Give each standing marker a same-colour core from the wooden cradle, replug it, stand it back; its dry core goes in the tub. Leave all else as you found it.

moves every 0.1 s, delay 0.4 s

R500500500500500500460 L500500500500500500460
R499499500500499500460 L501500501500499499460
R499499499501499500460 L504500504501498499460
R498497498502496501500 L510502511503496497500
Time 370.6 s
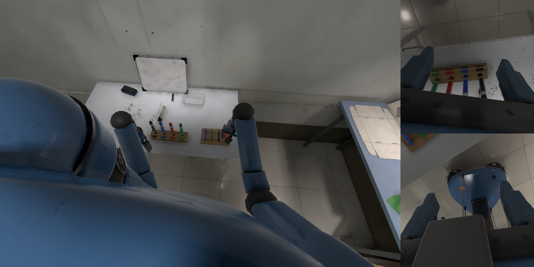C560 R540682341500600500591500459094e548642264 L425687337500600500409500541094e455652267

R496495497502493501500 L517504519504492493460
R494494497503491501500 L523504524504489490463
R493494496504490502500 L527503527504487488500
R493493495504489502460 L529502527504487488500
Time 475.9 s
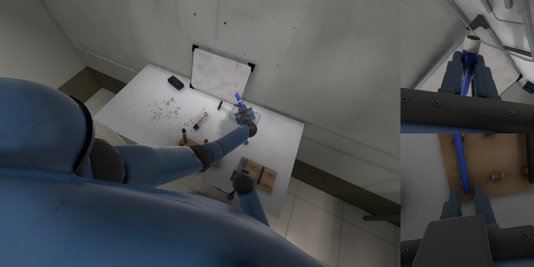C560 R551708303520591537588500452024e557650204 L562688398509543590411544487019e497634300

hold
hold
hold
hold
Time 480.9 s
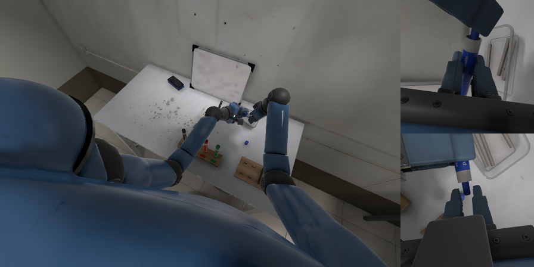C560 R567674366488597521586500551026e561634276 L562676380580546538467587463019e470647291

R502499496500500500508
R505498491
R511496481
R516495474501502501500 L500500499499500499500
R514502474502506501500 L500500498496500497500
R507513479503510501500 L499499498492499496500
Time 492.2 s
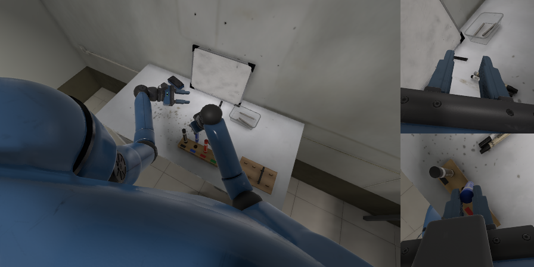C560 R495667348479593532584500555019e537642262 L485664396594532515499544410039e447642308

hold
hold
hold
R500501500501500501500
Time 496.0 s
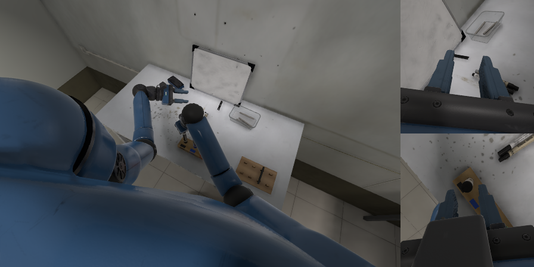C560 R481667350479593531583500556034e529638266 L484664397593532515499544410039e445641310

R499512502
R499516502
R498517502
R498514502
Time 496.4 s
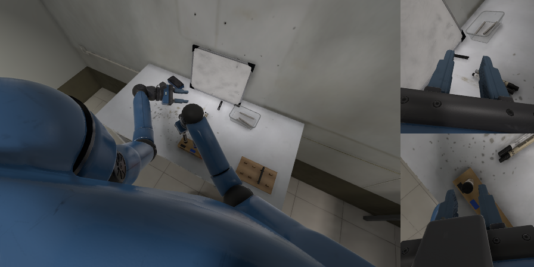C560 R480669351479593531583500556034e529638265 L484664397593532515499544410039e446641310

R499508502500501500500
R500503500
R500500500500500500500
R500500500500500500466
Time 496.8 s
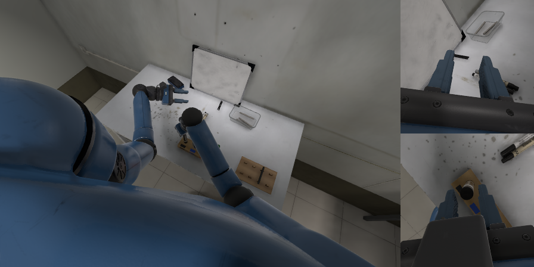C560 R480676352479593531583500556034e530638265 L484664397593532515499544410039e446641310

hold
hold
hold
hold
hold
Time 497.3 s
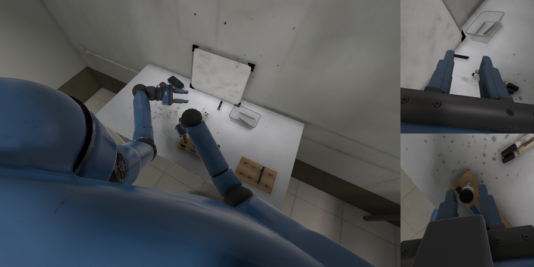C560 R480677352479593531583500555034e529638265 L484664397593532515499544410039e446641310

hold
hold
R500497500
R500492500
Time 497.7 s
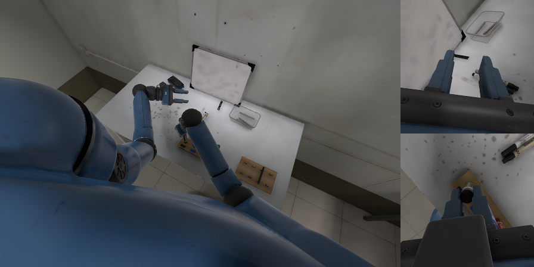C560 R480677352479593531583500555019e529638265 L484664397593532515499544410039e446641310

R500484499
R500477500
R502477506
R507482512501501501500
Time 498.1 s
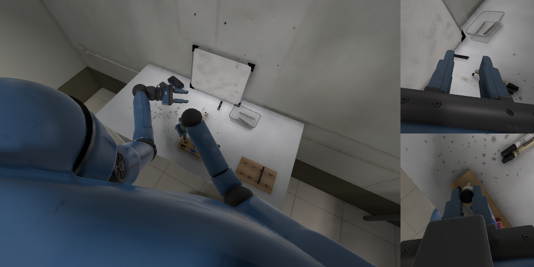C560 R480675352479593531583500555019e529638265 L484664397593532515499544410039e446641310

R515490522504502504500 L503500498
R523495529506504507500 L507500496
R534496523507506509500 L518500489
R543495513508506509500 L530499482
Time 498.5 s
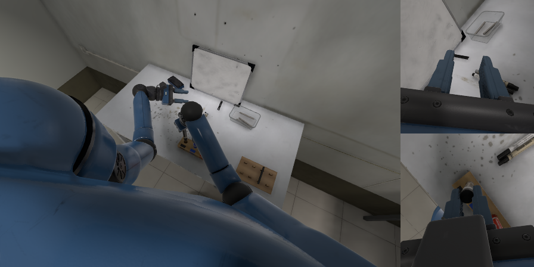C560 R481666355479593532584500555019e529636269 L484664397593532515499544410039e446641310

R547493505509506510500 L539499475
R548492501509506510500 L542498473
R549492499509506509500 L542499473
R549493500508506509500 L542499473
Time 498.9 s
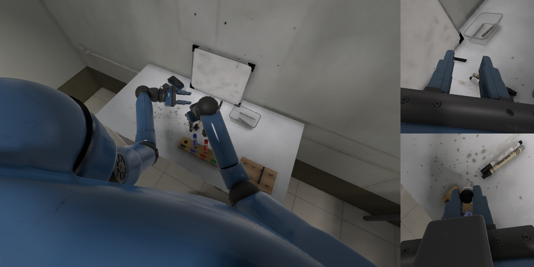C561 R495664364471586543587505549019e537639267 L492664392593533515499544410039e449644304

R549493501508506509500 L542500473
R548493500508506509500 L542500474
R546493500508506509500 L540499475
R542493500507505508500 L535499478
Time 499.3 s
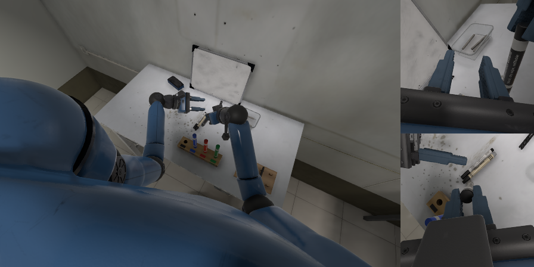C560 R514661364464576555590511542019e546644260 L508663382593533515499544410039e453648295

R529495500505503505500 L524500485
R515498500503502503500 L512500492
R505500500 L503500497
hold
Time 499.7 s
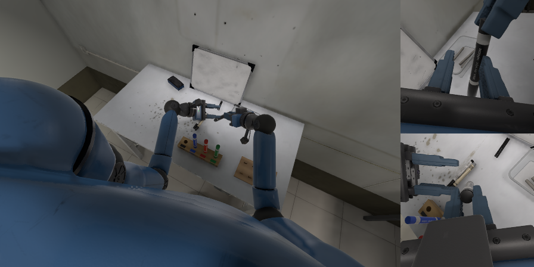C560 R537657364460562568591520536019e555648249 L528663369593533515499544410039e457651283

hold
hold
L502500500
L505501501
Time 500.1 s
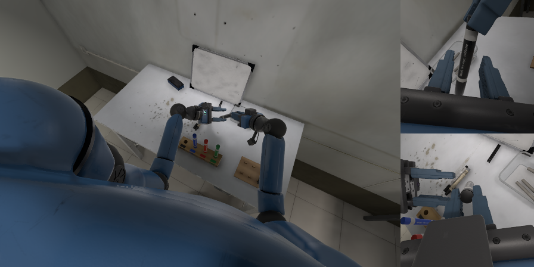C560 R541657364459559570591522535019e556649247 L531663367593532515499544410039e458651281

L510503502
L514505503
L516506503
L516506502
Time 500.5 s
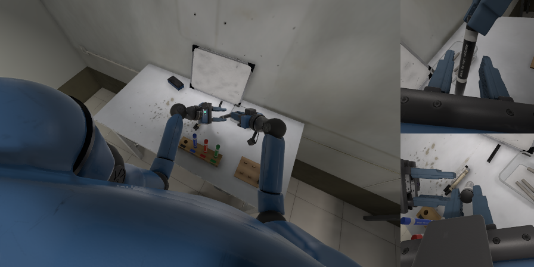C560 R541657364459559570591522535019e556649248 L532664367593532515499544410039e458651281

L511503501
L505501501
R500499500
L501500500
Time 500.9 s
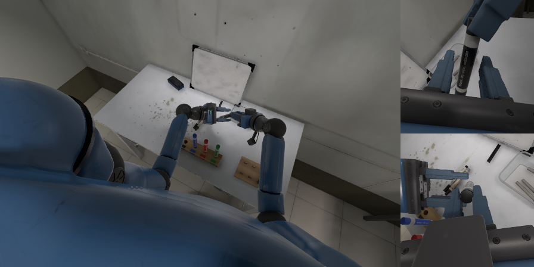C560 R541657364459559570591522535019e556649248 L538666368593532515499544410039e459651283

L500500500500500500461
L500500499
L500500499
hold
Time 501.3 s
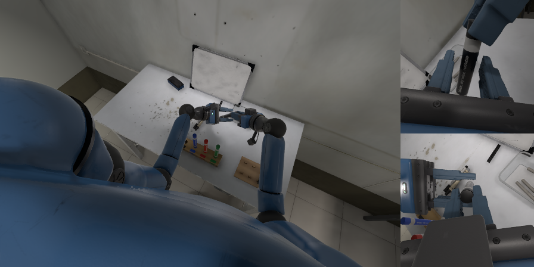C560 R541657364459559570591522535019e556649248 L540667369593532515499544410039e460650284

hold
hold
hold
hold
hold
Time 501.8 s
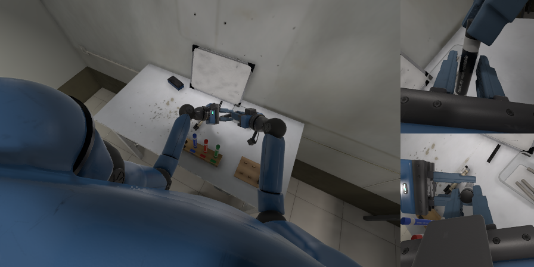C560 R541657364459559570591522535019e556649248 L540667369593533515499544410023e460650284

hold
R501499499 L499501500
R501497498 L499503501
R503493497 L497506503
R504489495 L495509505
R503493496 L497506504
R502496498 L498504502
hold
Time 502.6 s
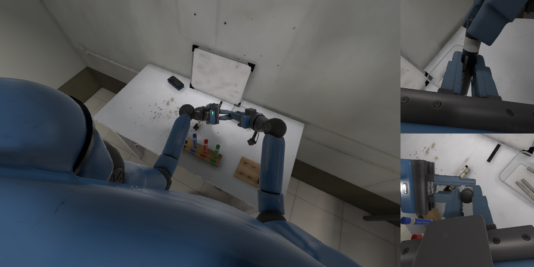C560 R541657364459559570591522535019e556649248 L540667369594532514499544410019e460650284

hold
hold
R503502499 L500500500
R509505498499500500500 L501500501501500501500
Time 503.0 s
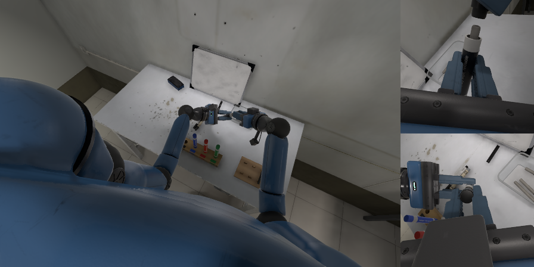C560 R543654362459559570591522535019e556649247 L539670370593532515499544410019e460650285

R518511495497501498500 L503501505503500503500
R526518492494502495500 L507503509505499506500
R526528491491504493500 L511505515508498509500
R522536491488505491500 L514507519511498511500
R517543491487505490500 L515508520512498512500
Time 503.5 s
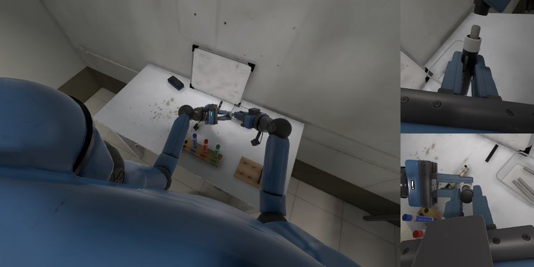C560 R545655361460560569591522535019e557649247 L539670371593533515498545411019e461650286

R514547492487505490500 L515508520512498512500
R513548492487505490500 L515507521512498513500
R513548491487505490500 L515507521512498513500
R513548491488505491500 L515507521512498512500
